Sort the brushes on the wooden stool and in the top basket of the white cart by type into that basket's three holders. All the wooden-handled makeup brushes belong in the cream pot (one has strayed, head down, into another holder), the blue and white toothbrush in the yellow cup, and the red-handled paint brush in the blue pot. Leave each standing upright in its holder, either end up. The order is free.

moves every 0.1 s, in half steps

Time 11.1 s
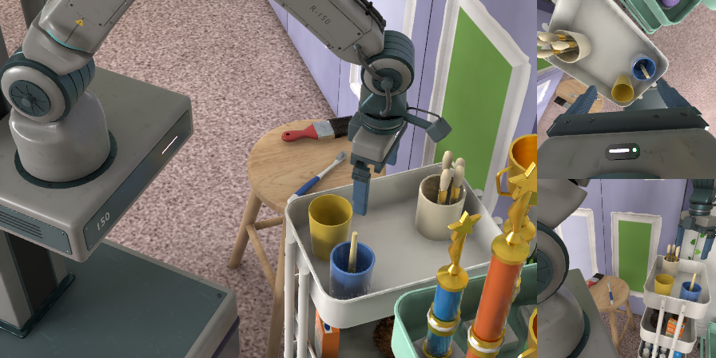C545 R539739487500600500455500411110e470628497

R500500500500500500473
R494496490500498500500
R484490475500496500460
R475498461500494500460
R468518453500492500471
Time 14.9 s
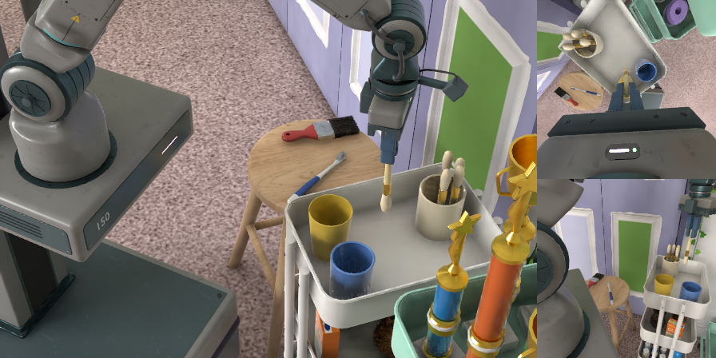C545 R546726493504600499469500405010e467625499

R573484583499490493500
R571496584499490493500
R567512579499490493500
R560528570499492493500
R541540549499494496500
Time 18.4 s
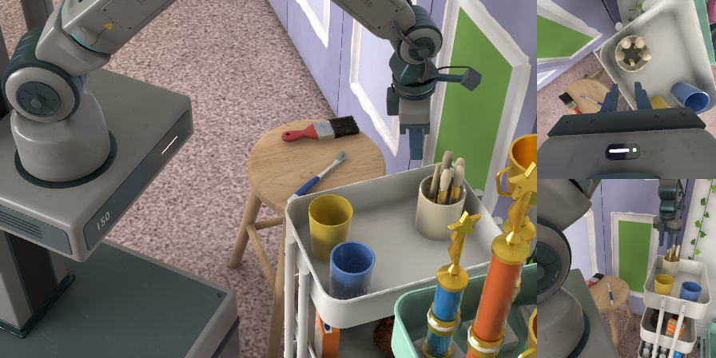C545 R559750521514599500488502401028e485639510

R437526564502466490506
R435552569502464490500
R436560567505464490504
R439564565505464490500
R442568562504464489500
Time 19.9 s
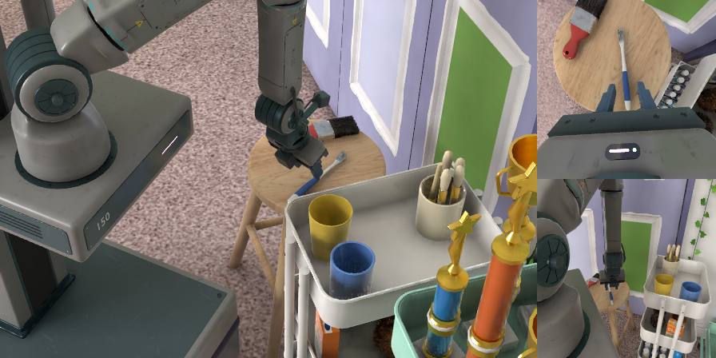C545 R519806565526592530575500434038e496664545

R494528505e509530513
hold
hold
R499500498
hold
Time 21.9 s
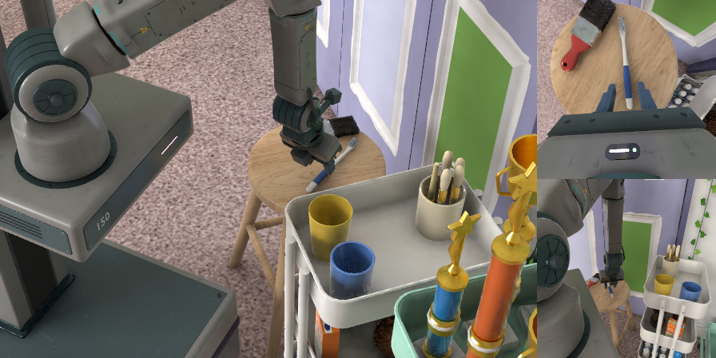C545 R527811573524591533580500441038e499670545

R517538520
R508536509
R503526503500498500492
R500514500
R499508498
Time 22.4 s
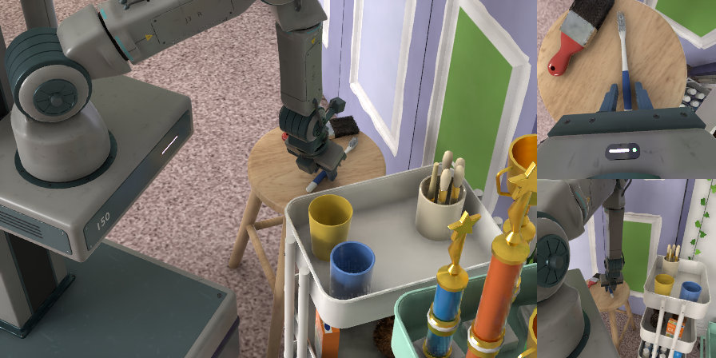C545 R528818575523592533581500441030e501678546

hold
hold
R500502500500502500470
hold
R498502501500500500500
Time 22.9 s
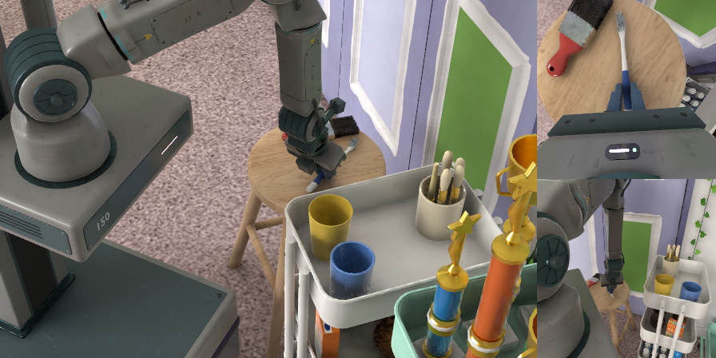C545 R528818575524591533580500441014e501678546

hold
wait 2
R500482500
R499460498498500501500
R499436493492502506500
R497424487485504516500
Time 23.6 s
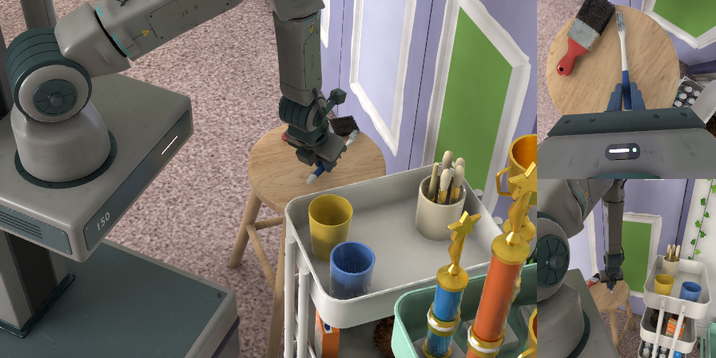C545 R528810574523593530580500440014e499671544

R496414477480506522500
R494410468477506525500
R495410460477506525500
R494410456475506526500
R494414450476508528500
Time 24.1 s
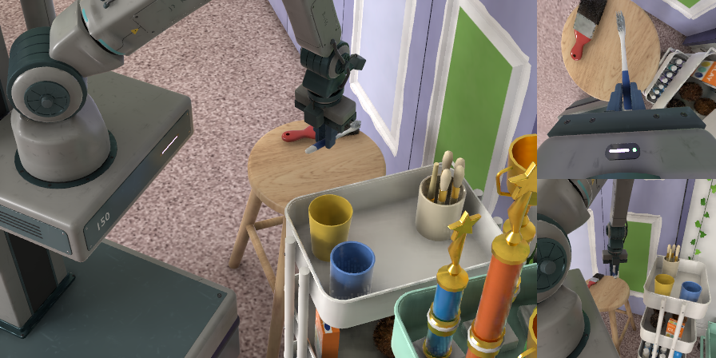C545 R526787565503600509576504435014e495653527

R493416446476508528500
R492418441475506526500
R492418438475506526500
R492420436475508526500
R493422433475508526500
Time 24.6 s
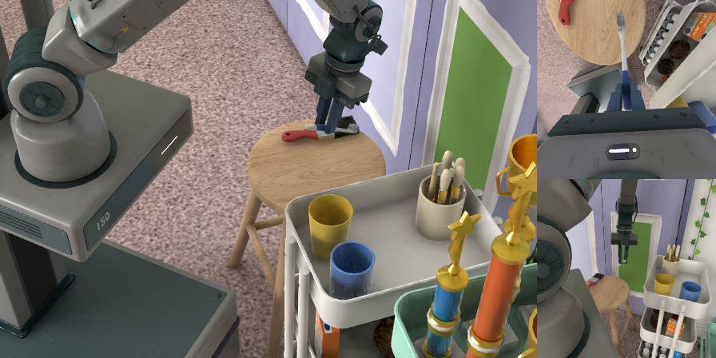C545 R524764549479597488570507429014e490644518

R491424431475506526500
R492426428475506526500
R492428423474508528500
R492430423474508528500
R493436424475506526500
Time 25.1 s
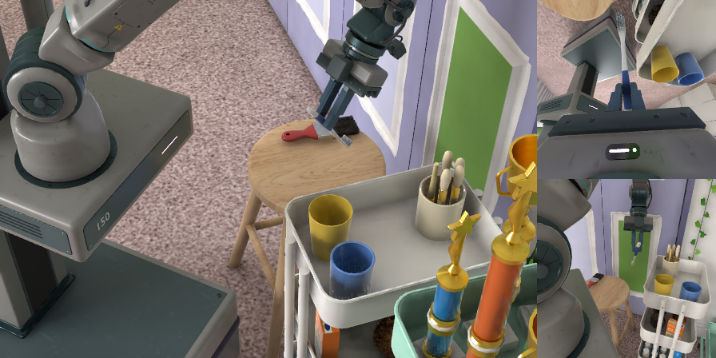C545 R522744530455584470563506422014e487641516

R492442428478506524500
R494452440483506520500
R495464454486504514500
R498482473492502509500
hold
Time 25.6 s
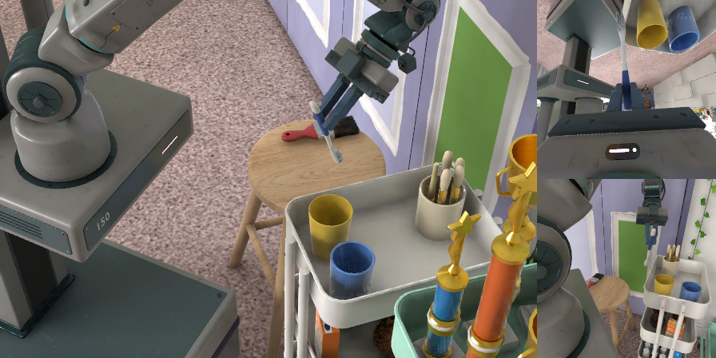C545 R520733516441571462558505419014e487641513

hold
hold
R497490484495500504500
R496478464491502511500
R495468444486504514500
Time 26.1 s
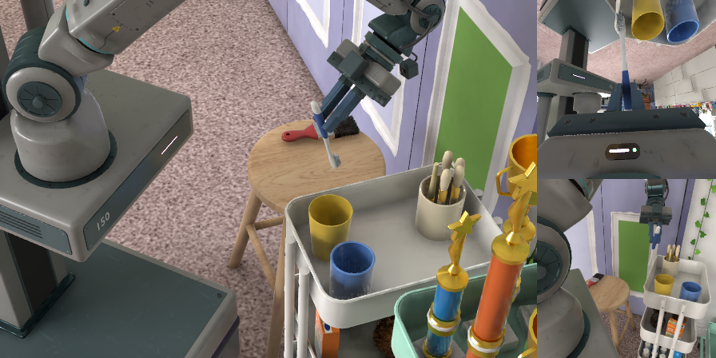C545 R519730511437566459557504418014e488642513

R493470433481506518500e510512481
R492490428478506521500e523528481
R491516431478504524500
R495552457485502516500
R498582486
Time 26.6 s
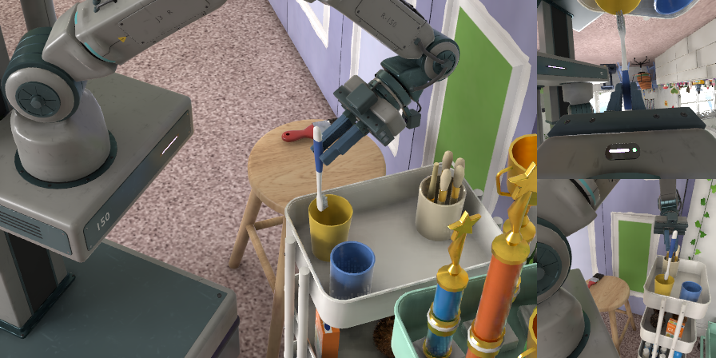C545 R518734496426548453553500415014e494650509

R499592498498500501500
R498588501
R498576501
R500562500
R500546500
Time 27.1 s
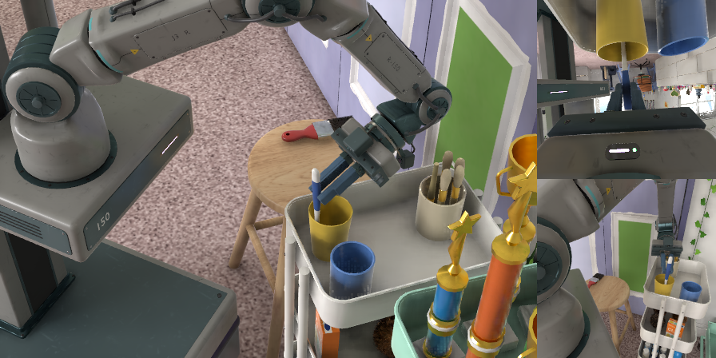C545 R518755496425547453553500415014e502664510

R500532500
R500518500
R500508500500500500518
R500502500
hold
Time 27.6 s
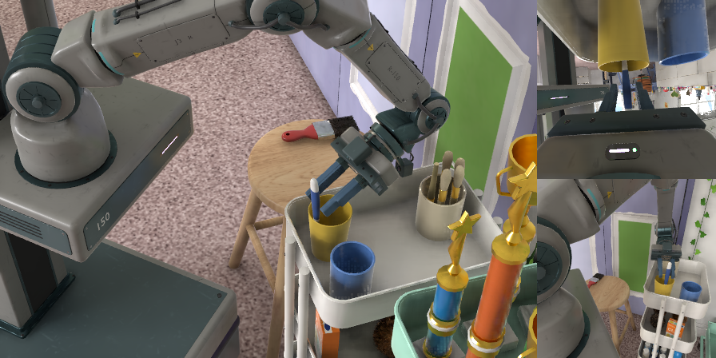C545 R518759496425547453553500415032e504667510

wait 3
R513484510
R529468522502500499500
R540460544504502492500
R542462564507504484506
R533478585509504474500
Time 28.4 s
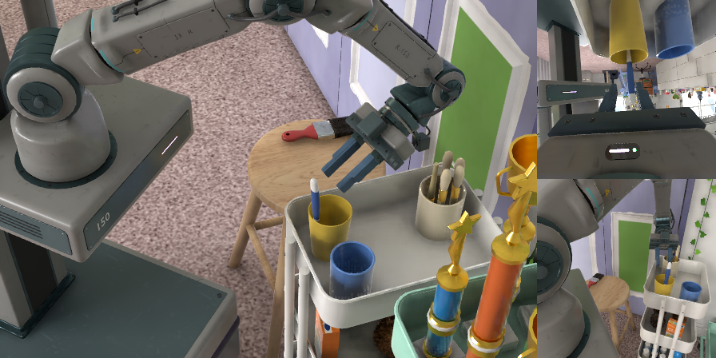C545 R525751505428553455552499415038e502664514

R519496599512506468507
R507510607516506466500
R501520607516506466505
R494530605516508466500
R492536604516508466500e480472520
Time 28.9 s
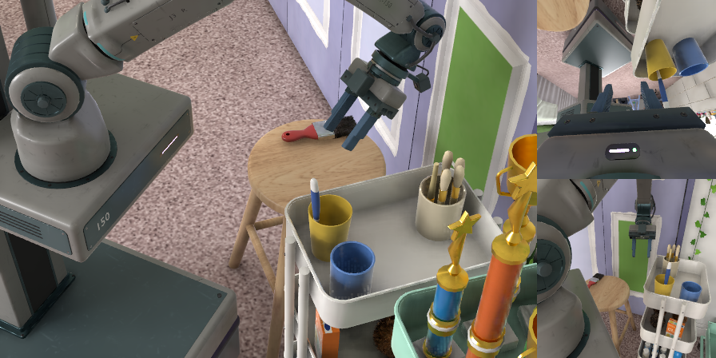C545 R528755533447578467546494412050e497655522

R489538601517506464500
R486540601517506464500
R484542598516506466500
R484546595516506466500
R484550592516508466500
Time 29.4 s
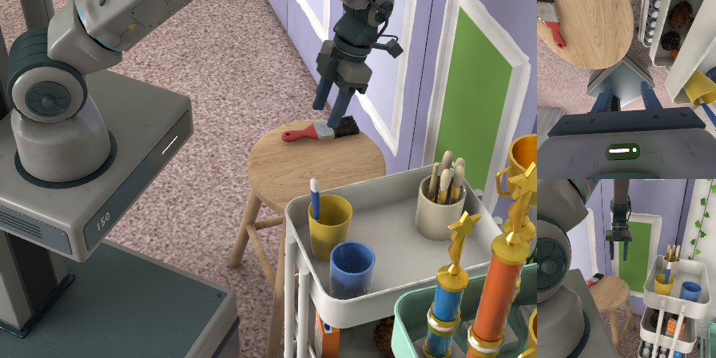C545 R524766560474595481539493408050e492650530

R483552591516508466500
R481556589517506464500
R482558586517506464500
R482560584516506466500
R482566581516506466500
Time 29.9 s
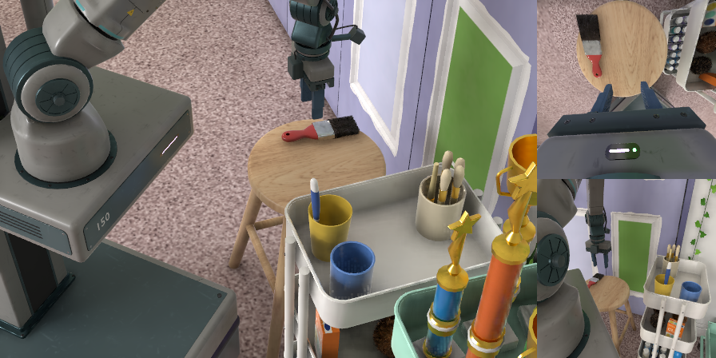C545 R520782584505600496531495405050e485651550

R483570575516506466500
R483574567514506464500
R487578556513506466500
R494574545512506468500
R499562527509504477500
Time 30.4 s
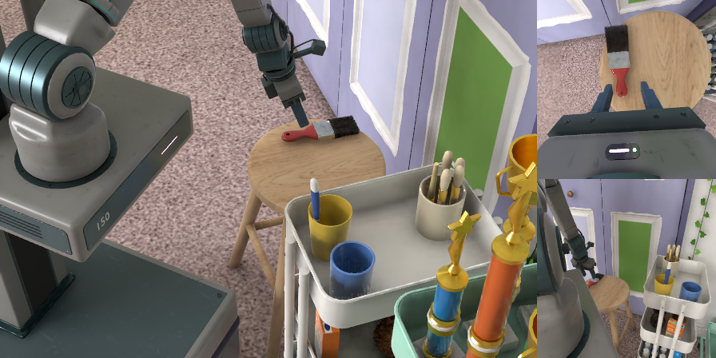C545 R516802602534594508525499403050e462667587

R502548514
R503528503500500494500
hold
hold
hold
